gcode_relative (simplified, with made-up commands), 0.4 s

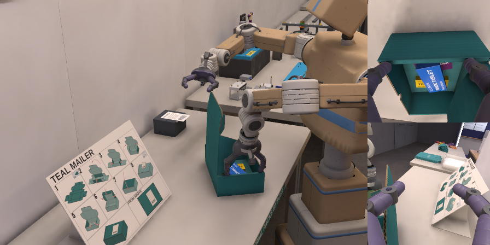R 493 -135 1139, 37 92 -9, 92 -36 12, 66, tips 0 -41 146, 0 41 146. L 374 58 895, -1 -31 -95, 100 -3 0, 100, tips 0 57 146, 0 -60 145. Base. Camera 762 1340 1662, -13 -91 -40, -99 16 -3

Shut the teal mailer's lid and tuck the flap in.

T1 G91 G1 X1.3 Y0.4 Z-0.3 A0.2 B0.0 C-0.1 S66.4
T2 G91 G1 X0.5 Y-0.2 Z-1.0 A0.0 B0.0 C0.0 S106.4
T2 M100 (thumb) 0.0 2.7 0.1
